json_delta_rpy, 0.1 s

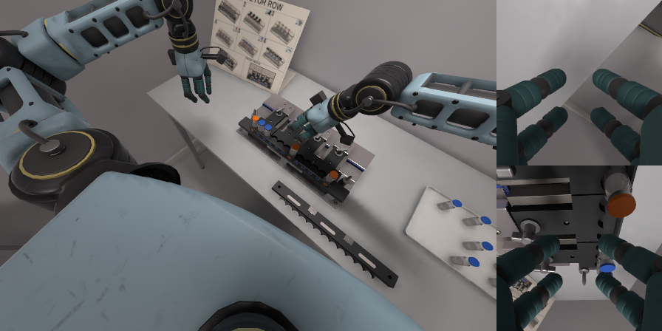R 457 68 159, 13 46 -88, -97 25 -1, 29, tips 18 -23 131, 19 23 131, -19 22 130, -19 -23 131. L 387 368 195, 0 0 -100, -89 -46 0, 20, tips 19 18 131, 19 -18 131, -19 -18 131, -19 18 131. Base. Camera 107 33 550, 38 23 -90, 52 -86 0

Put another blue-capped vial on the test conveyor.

{"right": {"position": {"x": 3.9, "y": -28.1, "z": -1.3}, "rotation": {"roll": 0.1, "pitch": 0.0, "yaw": -0.6}}}
